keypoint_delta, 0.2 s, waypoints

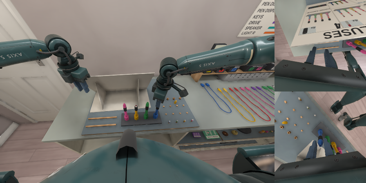R 114 387 295, 0 100 0, -46 0 -89, 23. L -271 323 333, -1 100 1, 96 1 -29, 28. Base. Head -4 46. Camera 556, 0 71 70, 100 0 0

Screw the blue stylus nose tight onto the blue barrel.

R500500500480501505519501495 L500501500 B500500500 E501500
